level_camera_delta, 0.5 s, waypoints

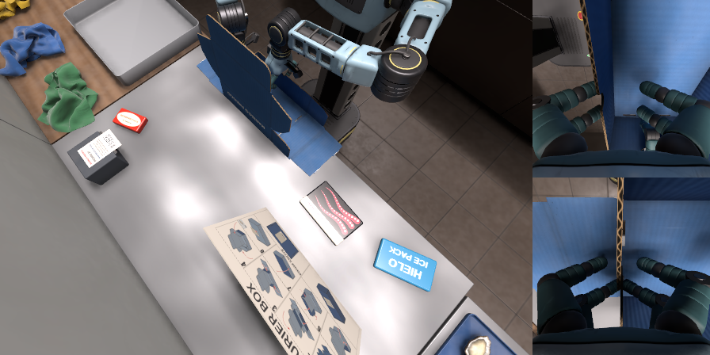R -108 724 621, -1 100 -1, 68 0 -73, 34, tips 19 -24 119, 19 26 116, -19 7 120, -19 -7 120. L 20 703 581, -8 99 7, -73 -1 -68, 41, tips 19 28 113, 19 -29 113, -19 -29 113, -19 29 113. Base. Camera 1577, -2 95 31, 100 2 0

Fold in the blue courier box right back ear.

R499504499499500498476t500514508i500487500m500492497r500508497 L499500500499500500499t500500500i500501500m500501499r500500500 B500500500
